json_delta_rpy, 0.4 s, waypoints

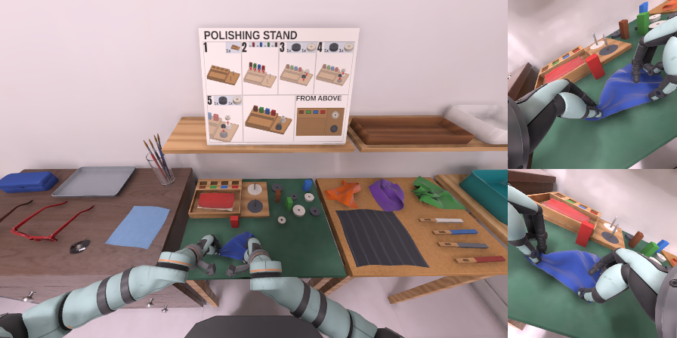R 362 29 19, 6 36 -93, 99 -17 0, 19, tips 13 18 104, 13 61 105, 5 37 63. L 366 125 21, 0 -34 -94, -100 -1 1, 0, tips 13 -36 105, 13 -48 105, 5 -38 53. Base. Head 0 37. Camera 139 1 642, 72 0 -69, 0 -100 0

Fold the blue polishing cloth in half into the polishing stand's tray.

{"right": {"position": {"x": -0.5, "y": 0.1, "z": -1.6}, "rotation": {"roll": 0.1, "pitch": 0.0, "yaw": 0.1}, "grip": 0.18, "thumb": {"thumb_x": 0.0, "thumb_y": 4.0, "thumb_z": 0.0}, "index": {"index_x": 0.0, "index_y": -4.0, "index_z": 0.0}, "middle": {"middle_x": 0.0, "middle_y": 0.2, "middle_z": -0.5}}, "left": {"position": {"x": 0.1, "y": -0.6, "z": 0.5}, "rotation": {"roll": 0.1, "pitch": 0.0, "yaw": 0.0}, "thumb": {"thumb_x": 0.9, "thumb_y": -15.6, "thumb_z": -5.7}, "index": {"index_x": 1.9, "index_y": 12.7, "index_z": -5.1}, "middle": {"middle_x": 0.0, "middle_y": 0.0, "middle_z": -0.2}}, "base": {"forward": 0.2, "left": 0.3, "turn_left": 0.0}}
